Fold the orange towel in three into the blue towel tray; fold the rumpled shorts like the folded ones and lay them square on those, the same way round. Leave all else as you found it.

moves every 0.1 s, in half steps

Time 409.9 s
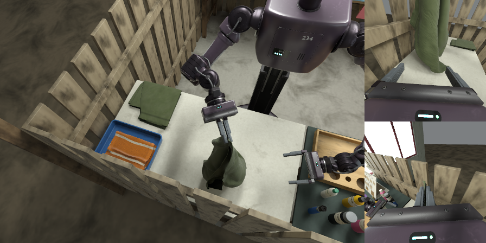C563 R524674313523531408403500475004e500713418 L592750310406534502502500600110e698715371

hold
hold
R501498504
L500500503
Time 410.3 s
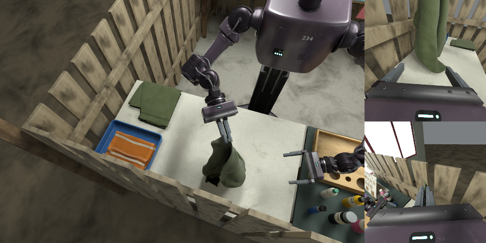C563 R524674313523531408403500475004e500713418 L592750310406534502502500600110e698715371

hold
hold
L500500503
R500494503 L500494503
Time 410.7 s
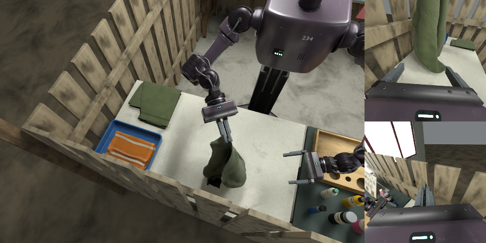C563 R524674313523531408403500475004e500713418 L592750310406534502502500600110e698715371

R500480503e500482500 L500480503e498482497
R501462504e500464500 L501464502e498464497
R501450504e499454498 L501452502e499454496
R502448503e498452494 L501450504e500456497
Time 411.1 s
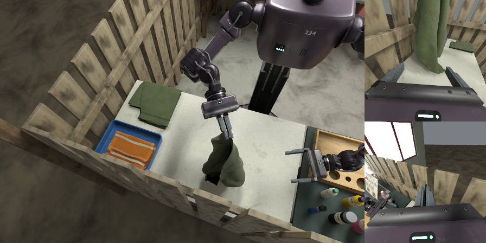C563 R524665313523531408403500475004e499706417 L592741310406534502502500600110e698708371

R501454502e499456496 L500454503e499458498
R500458503e500460500 L500458503e498460497
R500460503e501460502 L501460502e498460497
R501462504e502464503 L501464502e496460498
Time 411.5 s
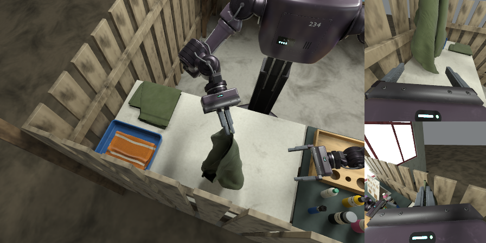C563 R524656313523531408403500475004e499696417 L592732310406534502502500600110e698699371

R502476503e506474508 L500476503e496466498
hold
hold
hold
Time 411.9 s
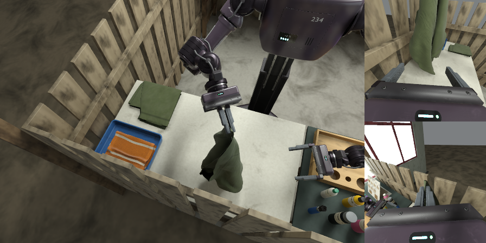C563 R524654313523531408403500475004e500693418 L592730310406534502502500600110e698695371

hold
hold
L502500503
hold
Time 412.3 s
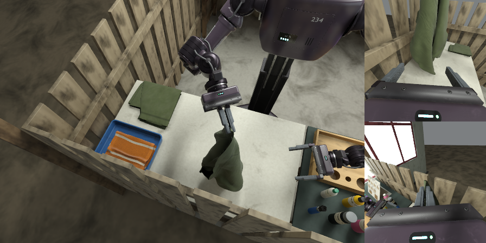C563 R524654313523531408403500475004e500693418 L592730310406534502502500600110e698695371

hold
hold
hold
hold
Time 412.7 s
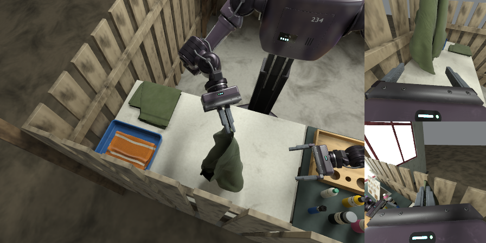C563 R524654313523531408403500475004e500693418 L592730310406534502502500600110e698695371

R501498504
hold
hold
hold
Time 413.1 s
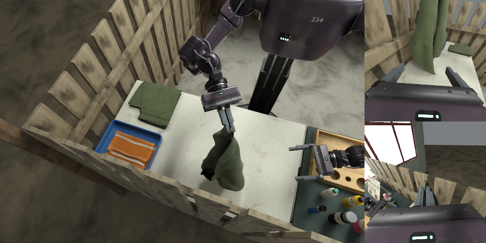C563 R524654313523531408403500475004e500693418 L592730310406534502502500600110e698695371

hold
hold
hold
hold
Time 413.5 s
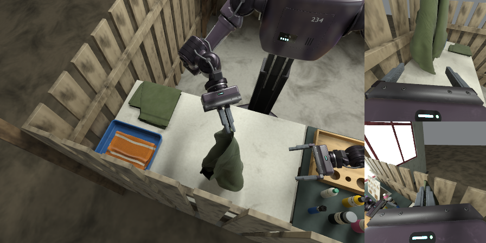C563 R524654313523531408403500475004e500693418 L592730310406534502502500600110e698695371

hold
hold
hold
hold
